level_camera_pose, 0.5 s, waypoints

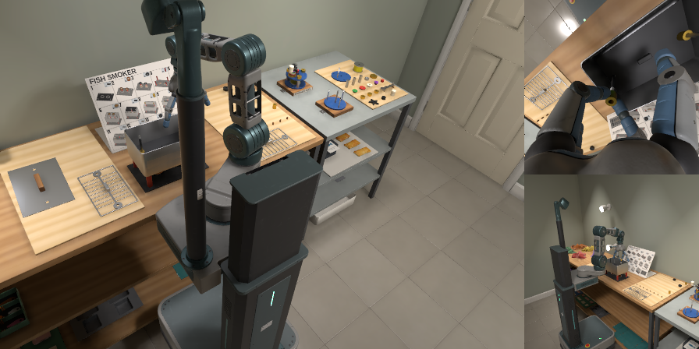R -199 832 1195, 5 100 1, -74 4 67, 12, tips 0 -16 156, 98 0 155, 0 15 157, -97 0 156. Base. Camera 1063, 6 68 73, 100 -9 0
R450708549505600501426504567012t500500500i500500500m500500500r500500500 B500500500

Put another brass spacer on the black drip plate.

R450711549505600503426501567000t500513493m500478487r499500500
